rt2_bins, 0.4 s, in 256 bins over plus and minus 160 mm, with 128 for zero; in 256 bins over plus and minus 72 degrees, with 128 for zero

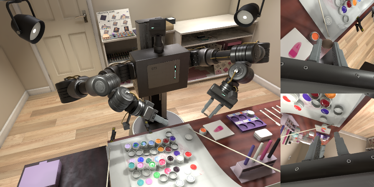R 538 -169 116, 10 73 -67, -88 -25 -41, 33. L 551 37 108, -3 -56 -83, -73 -56 40, 26. Base. Camera 1029 -355 623, -81 17 -57, 26 96 -8

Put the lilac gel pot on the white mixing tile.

0 129 58 112 80 138 108 178 135 119 109 179 126 128 201 128 128 128
